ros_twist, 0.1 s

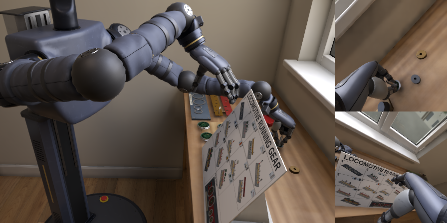R 507 50 1090, 0 0 -100, 100 0 0, 96, tips 15 -12 123, 21 106 124, 4 106 125, -13 107 122, -28 104 102. L 709 355 795, 0 0 -100, -99 -17 0, 0, tips 15 -38 124, 17 -56 126, 6 -44 66, -10 -40 59, -21 -40 53. Base. Camera 695 -637 1418, -38 79 -49, 90 44 1

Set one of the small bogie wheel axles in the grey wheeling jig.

right_twist: {linear: {x: 0.000, y: 0.000, z: 0.000}, angular: {x: 0.00, y: 0.00, z: 0.00}}
right_gripper: {position: 0.096}
right_thumb: {thumb_x: 0.000, thumb_y: 0.000, thumb_z: 0.000}
right_index: {index_x: 0.000, index_y: 0.000, index_z: 0.000}
right_middle: {middle_x: 0.000, middle_y: 0.000, middle_z: 0.000}
right_ring: {ring_x: 0.000, ring_y: 0.000, ring_z: 0.000}
right_little: {little_x: 0.000, little_y: 0.000, little_z: 0.000}
left_twist: {linear: {x: -0.013, y: -0.007, z: 0.170}, angular: {x: 0.00, y: 0.00, z: 0.00}}
left_gripper: {position: 0.000}
left_thumb: {thumb_x: 0.000, thumb_y: 0.000, thumb_z: 0.000}
left_index: {index_x: 0.000, index_y: 0.000, index_z: 0.000}
left_middle: {middle_x: 0.000, middle_y: -0.001, middle_z: -0.014}
left_ring: {ring_x: 0.000, ring_y: 0.000, ring_z: 0.000}
left_little: {little_x: 0.000, little_y: 0.000, little_z: 0.000}
cmd_vel: {linear: {x: 0.000, y: 0.000}, angular: {z: 0.00}}
